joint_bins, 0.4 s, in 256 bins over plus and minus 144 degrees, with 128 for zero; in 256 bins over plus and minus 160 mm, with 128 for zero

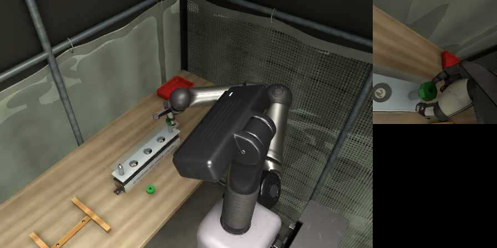R joints 149 64 36 115 -104 -73 79, 493 -289 129, -1 1 -100, 84 -55 -1, 27, tips 13 12 104, 12 67 105, 5 37 62, -8 34 55. Torso joints 711. Base. Camera -95 355 977, 44 -55 -71, -79 -62 -1

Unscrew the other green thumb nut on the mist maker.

120 113 129 114 143 113 160 88 128 128 128 128 128 128 128 128 128 128 128 128 128 128 128 128
